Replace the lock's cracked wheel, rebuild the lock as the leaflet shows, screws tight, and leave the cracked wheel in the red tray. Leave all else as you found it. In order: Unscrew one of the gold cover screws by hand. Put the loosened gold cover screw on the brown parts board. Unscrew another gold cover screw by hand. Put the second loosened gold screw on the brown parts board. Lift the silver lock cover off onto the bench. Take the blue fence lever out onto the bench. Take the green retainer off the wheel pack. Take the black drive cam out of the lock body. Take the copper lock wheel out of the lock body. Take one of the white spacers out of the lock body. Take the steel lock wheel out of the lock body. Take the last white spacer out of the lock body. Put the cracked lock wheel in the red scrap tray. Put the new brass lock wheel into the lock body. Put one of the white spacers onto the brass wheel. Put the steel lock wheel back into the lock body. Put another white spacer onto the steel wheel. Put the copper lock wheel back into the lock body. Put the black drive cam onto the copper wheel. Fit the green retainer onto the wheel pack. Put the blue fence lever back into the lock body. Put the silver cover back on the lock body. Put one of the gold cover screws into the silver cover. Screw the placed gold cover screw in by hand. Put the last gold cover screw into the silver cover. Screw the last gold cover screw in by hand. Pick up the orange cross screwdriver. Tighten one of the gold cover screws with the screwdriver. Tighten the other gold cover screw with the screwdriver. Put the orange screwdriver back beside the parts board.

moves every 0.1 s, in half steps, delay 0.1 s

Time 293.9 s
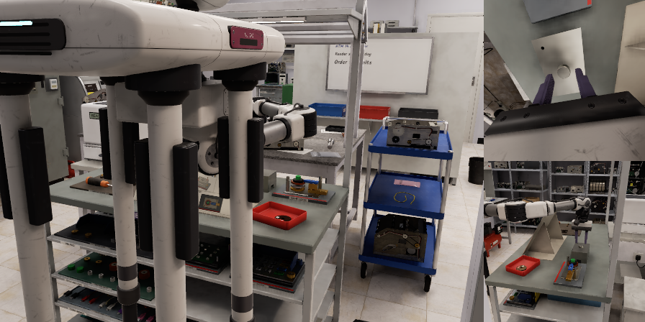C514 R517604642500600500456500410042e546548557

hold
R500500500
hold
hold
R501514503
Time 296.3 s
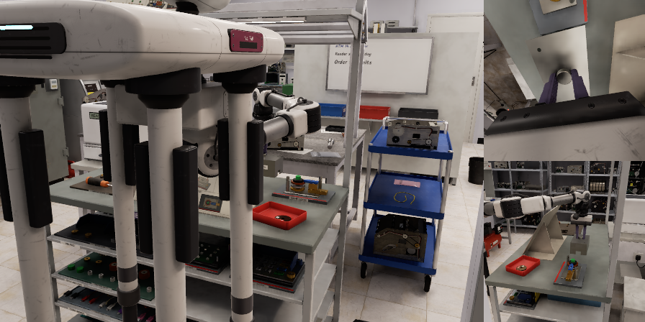C514 R525592638500600500457500410027e548543553

R595456446e537478438
R598482443e538488431
R597502445e534502439
R589516448498502499500e529512445
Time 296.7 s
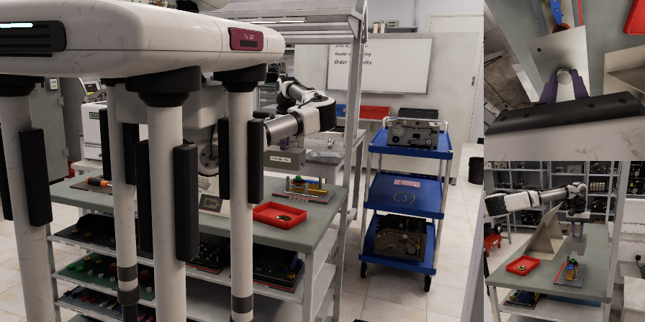C514 R546584626500600501457500410027e556539539

R578520454e523512453
R556516468e516510465
R533510480e509506480
R515504491e504502486
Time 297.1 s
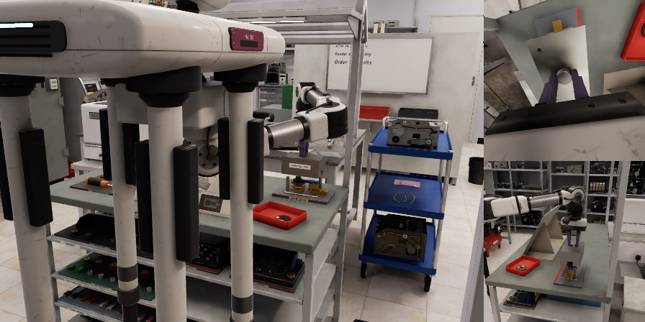C514 R560588617500600500456500410027e561541529

hold
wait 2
R498504499
R498514499
R500528500500498500500
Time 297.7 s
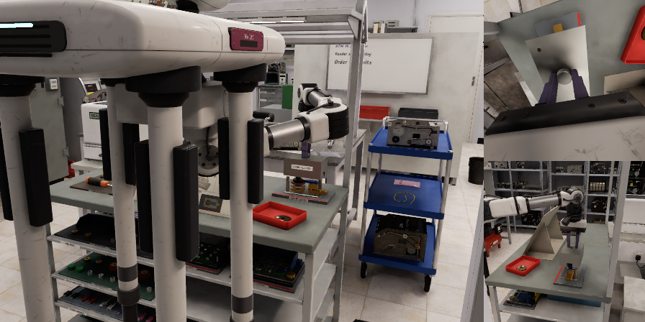C514 R561589616500600500456500410027e562542527

R500538500
R498542499
R498540499e503520497
R500530500e502510496
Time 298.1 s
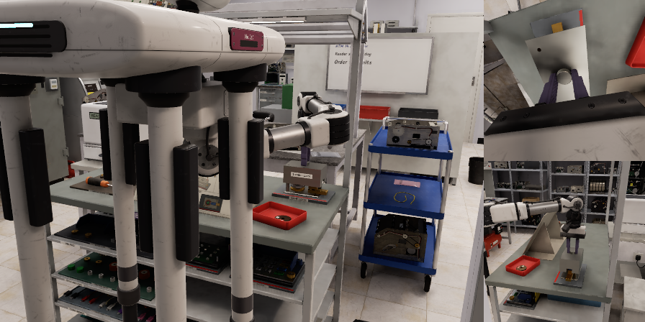C514 R561597616500600500457500410027e563547527

R500520500e501506498
R500508500
hold
hold
